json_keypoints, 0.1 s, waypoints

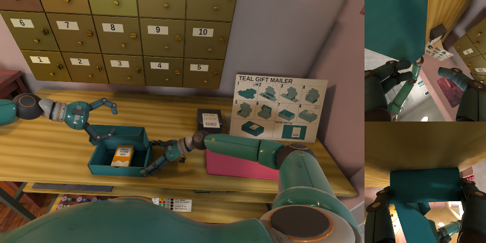R 490 10 43, 7 87 -49, -100 9 0, 126, tips 0 -76 145, 12 73 146, -12 75 146. L 496 104 232, 22 -87 -44, 83 -7 56, 47, tips 0 32 130, 12 -34 132, -12 -31 130. Base. Camera 19 -77 651, 75 -7 -66, -6 -100 4
{"right": {"points": [480.8, -94.4, 102.0, 562.5, 3.3, 42.6, 416.9, 15.8, 42.7], "thumb": [0.0, -75.7, 144.8], "index": [11.5, 72.9, 146.3], "middle": [-11.5, 74.9, 145.7]}, "left": {"points": [469.4, 209.0, 284.0, 523.7, 102.0, 250.3, 468.2, 106.7, 212.8], "thumb": [0.0, 32.1, 129.6], "index": [11.5, -33.5, 131.7], "middle": [-11.5, -30.9, 130.3]}, "base": [0.0, 0.0, 0.000]}

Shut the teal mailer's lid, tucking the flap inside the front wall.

{"right": {"points": [480.4, -94.2, 103.0, 557.7, 3.5, 43.2, 420.9, 15.2, 43.1], "thumb": [0.0, -47.4, 151.6], "index": [11.5, 46.2, 152.2], "middle": [-11.5, 57.6, 151.4]}, "left": {"points": [454.0, 196.1, 278.2, 523.2, 103.2, 232.3, 469.0, 107.0, 192.3], "thumb": [0.0, 32.2, 129.6], "index": [11.5, -32.5, 132.3], "middle": [-11.5, -29.8, 130.0]}, "base": [-0.1, -0.6, 0.001]}
